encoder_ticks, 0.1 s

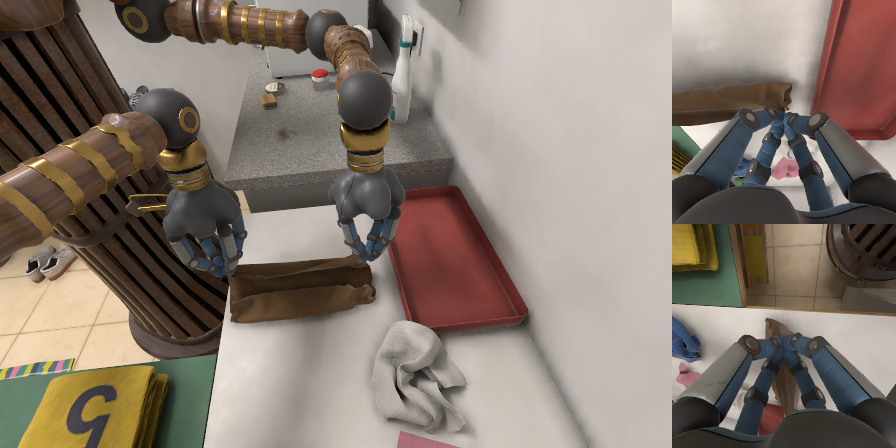R joints 49 92 -95 138 82 -97 19, 487 -198 931, 9 -20 -97, 35 92 -16, 3, tips 0 -10 179, 10 -1 180, -2 12 179, -11 2 180. L joints 19 82 -84 87 81 -82 -42, 742 -79 931, 9 -20 -98, 35 92 -16, 0, tips 0 10 179, 13 1 178, 1 -8 181, -9 0 181. Torso joints 255. Base. Camera 834 -444 1419, -26 62 -74, 94 33 -5
2603,3090,971,3615,2978,941,2265,3,0,-10,179,10,-1,180,-2,12,179,-11,2,180,2260,2983,1092,3036,2972,1109,1565,0,0,10,179,13,1,178,1,-8,181,-9,0,181,255,0,0,2048

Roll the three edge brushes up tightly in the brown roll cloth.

2571,3114,962,3620,2989,945,2302,0,0,11,165,-21,0,157,0,-17,159,21,0,157,2288,2979,1095,3071,2966,1118,1570,0,0,-12,165,-15,0,159,0,27,157,24,0,157,250,0,0,2048
